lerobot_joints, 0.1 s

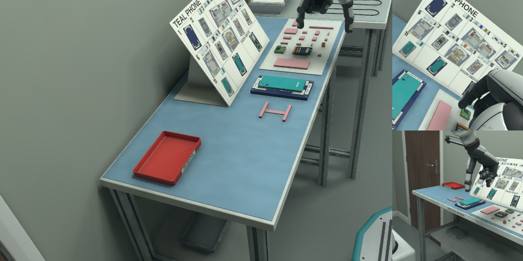R joints 31 -16 115 7 57 -53, 499 -167 153, 1 0 -100, 100 -6 1, 83, tips 22 -6 176, 22 134 179, 9 62 106, -14 57 94, -30 55 85. Torso joints 407. Base. Camera 300 976 710, 41 -66 -63, -90 -41 -15
{"j1.pos": 30.9, "j2.pos": -15.6, "j3.pos": 115.4, "j4.pos": 7.2, "j5.pos": 56.5, "j6.pos": -52.9, "grip.pos": 61, "thumb_x.pos": 21.7, "thumb_y.pos": -6.1, "thumb_z.pos": 176.4, "index_x.pos": 21.8, "index_y.pos": 134.3, "index_z.pos": 178.6, "middle_x.pos": 8.8, "middle_y.pos": 62.0, "middle_z.pos": 105.6, "ring_x.pos": -14.2, "ring_y.pos": 56.9, "ring_z.pos": 94.3, "little_x.pos": -30.4, "little_y.pos": 55.4, "little_z.pos": 84.7, "t1.pos": 406.9, "forward.pos": 0.0, "left.pos": 0.0, "turn_left.pos": 0.0}

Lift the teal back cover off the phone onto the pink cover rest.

{"j1.pos": 26.9, "j2.pos": -16.5, "j3.pos": 116.4, "j4.pos": 1.6, "j5.pos": 51.9, "j6.pos": -37.2, "grip.pos": 50, "thumb_x.pos": 21.7, "thumb_y.pos": 7.4, "thumb_z.pos": 176.4, "index_x.pos": 21.8, "index_y.pos": 124.4, "index_z.pos": 178.1, "middle_x.pos": 8.8, "middle_y.pos": 62.0, "middle_z.pos": 105.5, "ring_x.pos": -14.4, "ring_y.pos": 57.1, "ring_z.pos": 93.7, "little_x.pos": -30.0, "little_y.pos": 55.2, "little_z.pos": 85.3, "t1.pos": 406.9, "forward.pos": -0.1, "left.pos": 0.2, "turn_left.pos": 0.0}
